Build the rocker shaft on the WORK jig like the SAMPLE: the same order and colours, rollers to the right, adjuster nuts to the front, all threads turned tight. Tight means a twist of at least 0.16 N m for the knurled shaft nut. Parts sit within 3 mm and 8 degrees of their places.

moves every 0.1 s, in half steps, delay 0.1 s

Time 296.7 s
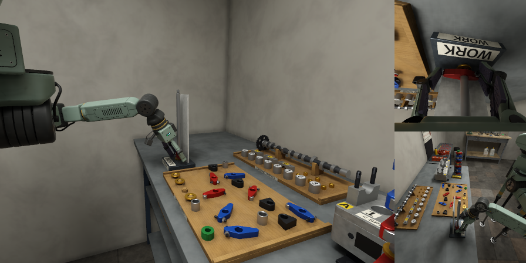C511 R480570458541587526447500585081e365527442

hold
hold
hold
R493484495502488500500
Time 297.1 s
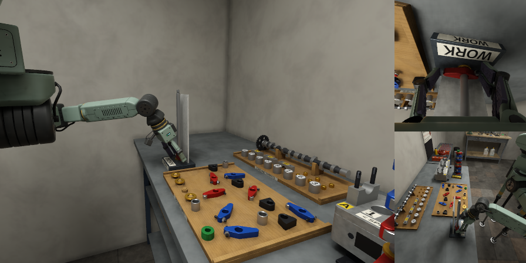C511 R480570458541587525447501585085e365527442

R486468485502474500500
R493464458500454500500
R508468434498434502500e574474538
R526468425500418502500e635482553
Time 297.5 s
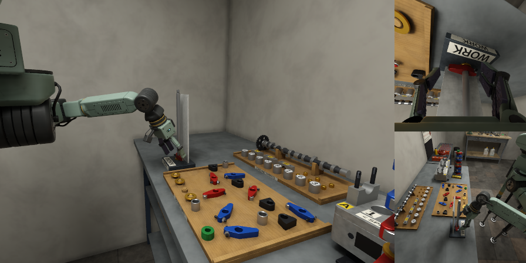C511 R478564452534587535427500569084e367523443

R537464429502410500500e674472550
R543462431502402500500e693438533
R542462436502400500500e678388506
R542462438504398503500e669354474
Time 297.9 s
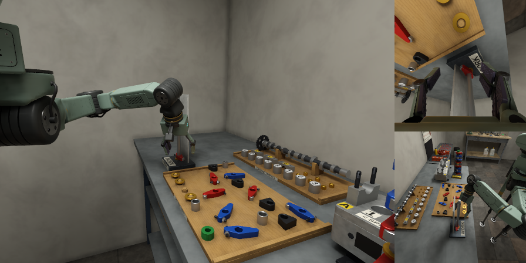C511 R485557437505587549400500509084e399516452

R542458438504392503500e650340444
R542458436504388501500e632376432
R540458438504388501500e610440443
R540462438502390502500e593484458
